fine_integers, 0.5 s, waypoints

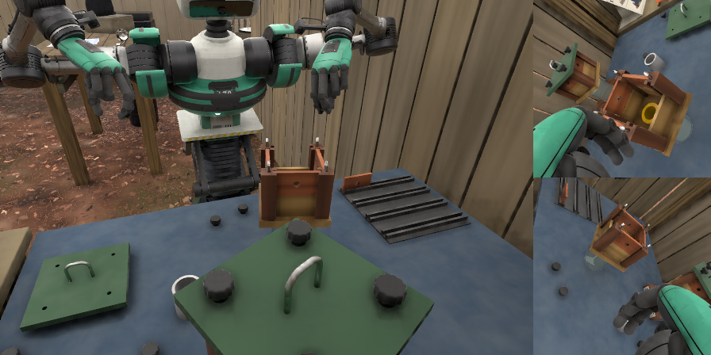R 405 -281 294, 13 -7 -99, 54 84 1, 44, tips 15 17 125, 23 76 126, 7 76 125, -10 40 66, -22 39 60. L 472 169 283, 17 12 -98, -68 73 -3, 24, tips 15 -27 124, 24 -66 125, 6 -66 125, -10 -41 66, -21 -39 60. Base. Camera 1098 -172 513, -82 26 -51, 30 95 0
40502,-28117,29384,8432,28803,-477,4421,1490,1700,12473,2347,7615,12572,658,7626,12530,-975,4034,6623,-2161,3933,5952,47161,16869,28286,-10770,27353,739,2406,1489,-2710,12409,2416,-6583,12498,650,-6647,12538,-962,-4065,6574,-2116,-3919,5971,0,0,0

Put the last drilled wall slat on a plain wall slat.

40495,-28152,29395,8431,28795,-485,4383,1494,1698,12474,2346,7630,12573,656,7631,12526,-975,4034,6591,-2147,3901,5913,44168,27293,16289,-18767,23032,1902,2411,1503,-2785,12409,2419,-6587,12497,648,-6652,12535,-969,-4050,6516,-2065,-3882,5966,-10,0,0
